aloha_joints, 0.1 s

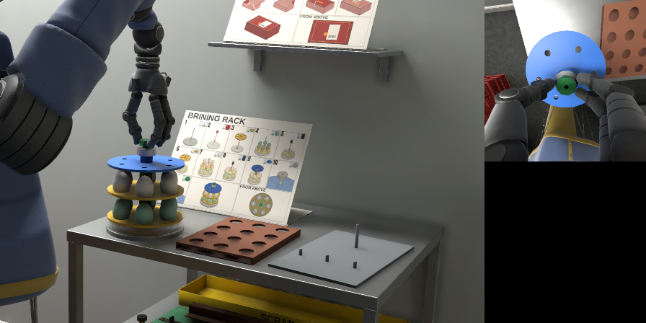R joints 143 -5 -118 109 -41 40 -80, 547 232 1042, 0 -1 -100, 32 -95 1, 38, tips 0 -31 176, 15 30 178, -15 30 178. Torso joints 563. Base. Camera -305 -1405 1358, 56 80 -20, 82 -57 4
[2.500, -0.093, -2.053, 1.901, -0.719, 0.704, -1.392, 0.25, 0.000, -0.031, 0.176, 0.015, 0.030, 0.178, -0.015, 0.030, 0.178, 0.563, 0.000, 0.000, 0.000]

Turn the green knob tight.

[2.552, -0.118, -2.104, 1.910, -0.623, 0.718, -1.815, 0.25, 0.000, -0.031, 0.176, 0.015, 0.029, 0.178, -0.015, 0.030, 0.178, 0.563, 0.000, 0.000, 0.000]
